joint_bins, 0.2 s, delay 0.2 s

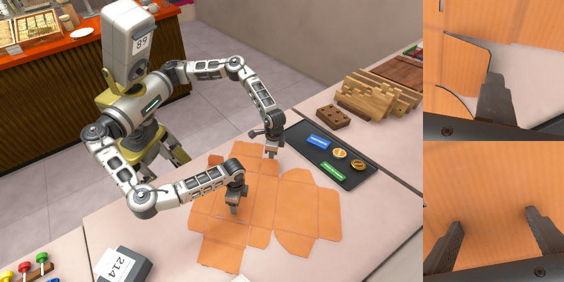R joints 78 23 -87 78 -101 86 -136, 505 -97 15, 1 0 -100, -18 98 0, 75. L joints 97 21 -115 64 -74 74 -129, 558 148 49, 0 1 -100, -19 98 1, 0. Torso joints 332. Base. Camera 717 -488 829, -41 56 -72, 87 48 -12

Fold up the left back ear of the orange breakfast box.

128 128 128 129 128 128 129 174 126 114 131 114 129 131 129 0 128 128 128 128
